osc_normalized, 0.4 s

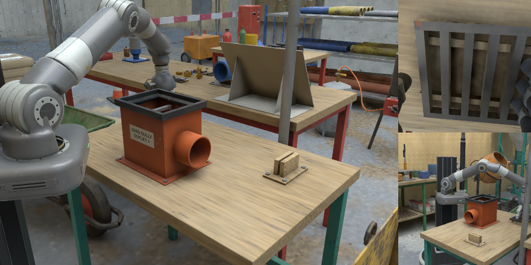R 431 589 56, 3 -6 -100, -61 79 -7, 147, tips 0 -86 176, 30 83 178, 0 84 178, -30 84 178. Base. Camera 298 -865 545, 17 91 -37, 98 -19 -1

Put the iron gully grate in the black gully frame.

[0.002, 0.006, -0.143, 0.000, 0.000, 0.000, -0.92, 0.000, 0.000, 0.000, 0.000, 0.000, 0.000, 0.000, 0.000, 0.000, 0.000, 0.000, 0.000, 0.000, 0.000, 0.000]
